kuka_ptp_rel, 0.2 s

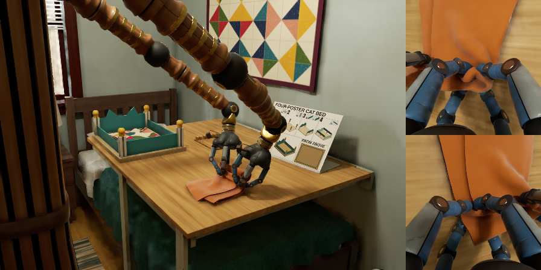R joints 7 54 -91 28 96 -70 -26, 678 -47 45, -33 27 -90, 73 68 -6, 18, tips 0 -16 177, 19 -5 178, 0 21 177, -19 3 176. L joints 13 58 -110 33 116 -64 -30, 680 76 47, -32 -34 -88, -75 66 1, 22, tips 0 22 178, 21 4 178, 1 -19 176, -17 -3 174. Torso joints 637. Base. Camera -167 -1084 645, 51 81 -29, 85 -53 2

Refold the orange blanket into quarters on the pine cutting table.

R: PTP_REL {A1 0.29, A2 0.04, A3 -0.06, A4 0.37, A5 -0.13, A6 -0.06, A7 0.15}
R: GRIP(64.2)
R: SET_thumb({thumb_x 0.0, thumb_y -12.8, thumb_z 0.9})
R: SET_index({index_x 12.7, index_y 0.8, index_z -0.1})
R: SET_middle({middle_x 0.3, middle_y 15.0, middle_z 2.8})
R: SET_ring({ring_x -15.0, ring_y -0.1, ring_z 2.8})
L: PTP_REL {A1 -0.02, A2 0.01, A3 0.07, A4 -0.11, A5 -0.01, A6 -0.09, A7 -0.07}
L: GRIP(65.6)
L: SET_thumb({thumb_x 0.0, thumb_y 11.8, thumb_z 1.0})
L: SET_index({index_x 15.4, index_y -0.6, index_z 1.9})
L: SET_middle({middle_x -0.3, middle_y -15.3, middle_z 1.9})
L: SET_ring({ring_x -15.3, ring_y 1.1, ring_z 2.3})
